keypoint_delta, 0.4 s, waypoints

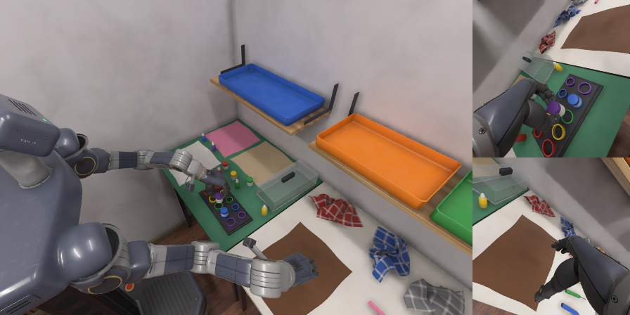R 118 752 265, 0 100 0, 83 0 56, 96, tips 15 -12 123, 21 106 124, 4 106 125, -13 107 122, -28 104 102. L -123 809 613, 0 100 -1, -99 0 -11, 23, tips 15 -28 124, 24 -67 125, 6 -66 125, -10 -42 56, -22 -42 51. Base. Camera 915, -4 69 72, 100 6 0

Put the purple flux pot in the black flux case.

R500500500500500500500500500 L540502431515499501486499498t501490498i499504499m500505498r500500500l500500501 B500500500
